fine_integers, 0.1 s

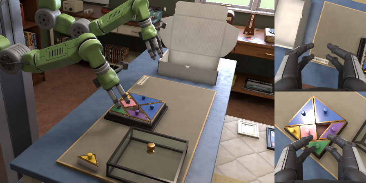R 557 -66 92, 38 31 -87, 64 -77 1, 36, tips 18 -26 147, 18 26 147, -18 22 147, -18 -22 147. L 569 319 162, 42 10 -90, 24 -97 0, 34, tips 18 25 146, 18 -25 147, -18 -25 147, -18 25 147. Base. Camera 934 -919 620, -31 83 -46, 92 38 6
55670,-6609,9230,-27183,-9882,-7074,3576,1842,-2609,14658,1842,2567,14661,-1842,2160,14683,-1842,-2193,14652,56930,31858,16226,-29884,-3630,-6841,3415,1842,2532,14638,1842,-2483,14662,-1842,-2489,14658,-1842,2491,14669,0,0,0

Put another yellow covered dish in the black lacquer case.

56470,-11201,10269,-27793,-8588,-7117,3416,1842,-2509,14657,1842,2467,14661,-1842,2541,14687,-1842,-2506,14643,56894,31867,16233,-29889,-3634,-6839,3403,1842,2540,14636,1842,-2508,14656,-1842,-2497,14652,-1842,2435,14627,-21,-24,0
